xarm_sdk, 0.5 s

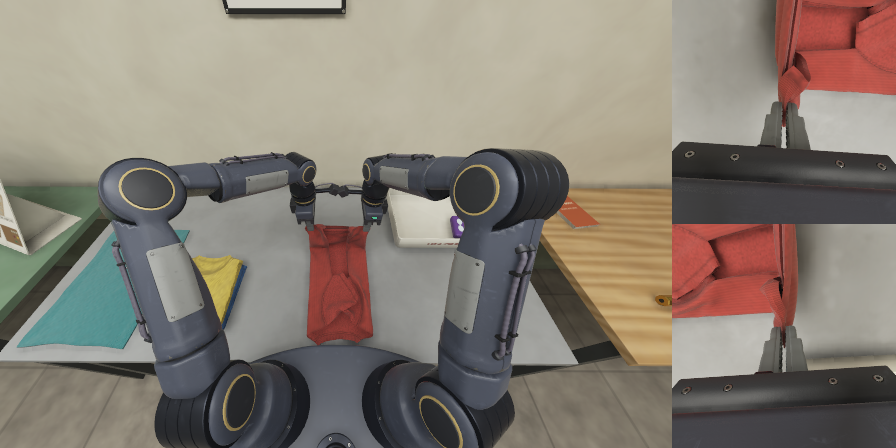R 511 -98 144, 0 5 -100, 100 2 0, 4. L 514 83 145, 0 -5 -100, -100 -2 0, 5. Base. Head 0 50. Camera 51 0 709, 64 0 -77, 0 -100 0
right.set_servo_cartesian([511.3, -97.9, 144.2, -179.8, -2.7, 91.1])
right.set_gripper_position(30)
left.set_servo_cartesian([514.4, 83.4, 144.9, 179.8, -2.8, -89.1])
left.set_gripper_position(35)
base.move(0.0, 0.0, 0.0)
head.move(0.1, 50.0)

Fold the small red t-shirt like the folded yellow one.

right.set_servo_cartesian([513.2, -97.9, 143.2, -179.9, -2.7, 91.1])
right.set_gripper_position(13)
left.set_servo_cartesian([517.2, 82.5, 143.2, 179.9, -2.8, -89.1])
left.set_gripper_position(0)
base.move(-10.3, 0.0, 0.0)
head.move(0.1, 49.8)
